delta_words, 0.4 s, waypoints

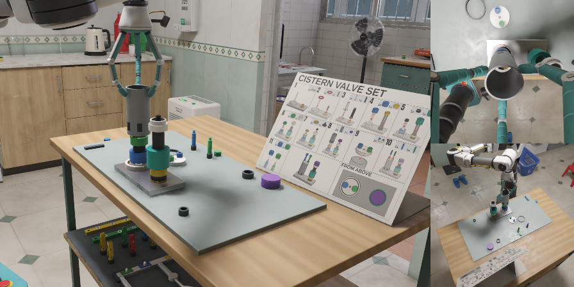R -188 209 1047, 0 100 -2, 11 -2 -99, 54, tips 0 -31 199, 31 18 200, -29 17 199. Base. Camera 1240, 1 31 95, 100 -3 0

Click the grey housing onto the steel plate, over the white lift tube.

R down 34 away 1 tipaway 0 close 15t500516496i479485494m520488494 B500500500
